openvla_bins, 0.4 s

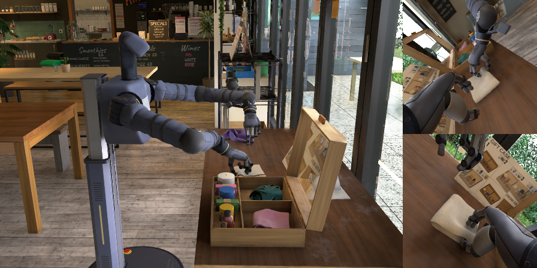R 180 175 1824, 17 93 32, 97 -21 10, 38, tips 15 20 124, 23 73 125, 7 74 125, -10 40 66, -21 40 59. L 230 35 1942, 2 98 19, -3 -19 98, 45, tips 15 -17 124, 24 -76 125, 7 -77 125, -10 -40 66, -22 -39 59. Base. Camera 743, -2 -95 -30

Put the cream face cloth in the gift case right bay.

125 126 127 127 127 132 101 128 128 128 128 128 128 128 128 128 128 128 128 128 127 129 128 128 128 128 128 128 119 128 128 128 128 128 128 128 128 128 128 128 128 128 128 128 128 128 128
